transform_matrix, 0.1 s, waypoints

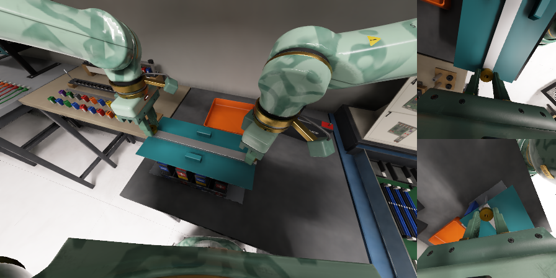R 350 -95 154, 0 0 -100, -81 59 0, 29. L 420 186 154, -1 1 -100, -99 15 1, 27. Base. Head 4 53. Camera 165 4 454, 60 4 -80, 7 -100 0
right matrix: -0.587 -0.810 -0.003 0.350 -0.810 0.587 0.004 -0.095 -0.001 0.004 -1.000 0.154; gripper: 0.029
left matrix: -0.145 -0.989 -0.005 0.420 -0.989 0.145 0.007 0.186 -0.006 0.006 -1.000 0.154; gripper: 0.027
base: 0.000 0.000 0.000
head: 0.068 0.925

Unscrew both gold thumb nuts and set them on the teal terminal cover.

right matrix: -0.579 -0.815 -0.002 0.350 -0.815 0.579 0.003 -0.095 -0.001 0.004 -1.000 0.156; gripper: 0.000
left matrix: -0.138 -0.990 -0.007 0.420 -0.990 0.138 0.012 0.186 -0.011 0.009 -1.000 0.156; gripper: 0.000
